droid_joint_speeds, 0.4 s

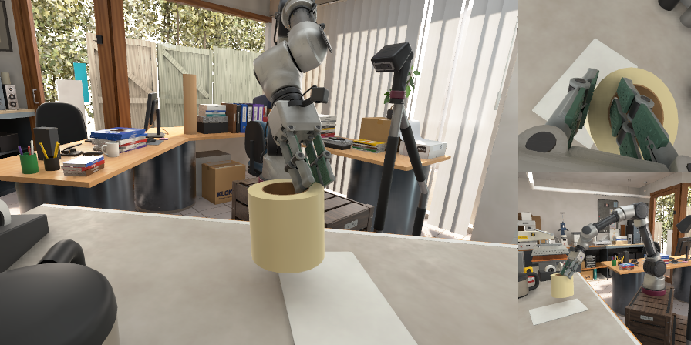R joints -50 17 100 35 29 129, 672 423 1088, 18 64 -75, 96 -27 1, 27. Camera 1059 747 1229, -61 -74 -26, -78 63 4

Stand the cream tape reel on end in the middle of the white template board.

[-0.28, 0.22, -0.24, -0.19, -0.05, 0.28, 1.00]
